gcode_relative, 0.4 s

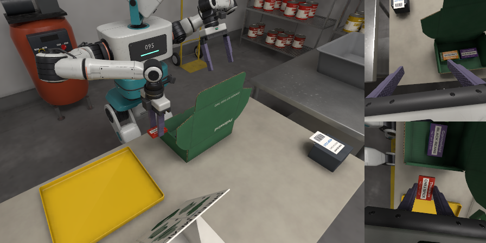R 446 -182 140, 0 -1 -100, 100 -3 0, 44. L 394 227 280, 46 0 -89, 0 -100 0, 128. Base. Camera 999 -524 734, -58 49 -65, 64 76 1

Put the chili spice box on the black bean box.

T1 G91 G1 X16.2 Y103.4 Z-3.0 A0.0 B0.0 C1.1 S34.1
